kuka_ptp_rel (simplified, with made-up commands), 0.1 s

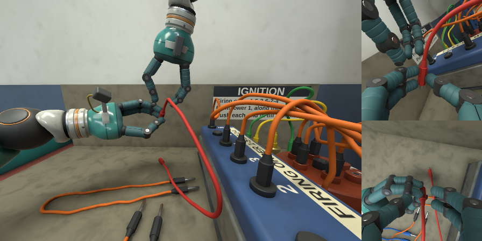R joints 120 45 -91 91 -74 64 -30, 519 12 1052, 21 24 -95, 19 -96 -20, 27, tips 0 -23 145, 12 21 147, -12 21 146. L joints 33 31 -16 107 95 -39 1, 517 30 1004, 42 -91 -1, -71 -32 -63, 8, tips 0 14 144, 12 -11 146, -12 -12 146. Torso joints 467. Base. Head -4 13. Camera 200 -7 1068, 97 -7 -23, -7 -100 0

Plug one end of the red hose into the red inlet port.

R: PTP_REL {A1 -0.41, A2 -0.25, A3 -0.41, A4 0.98, A5 -1.24, A6 -0.83, A7 0.57}
R: GRIP(26.7)
L: GRIP(0.0)
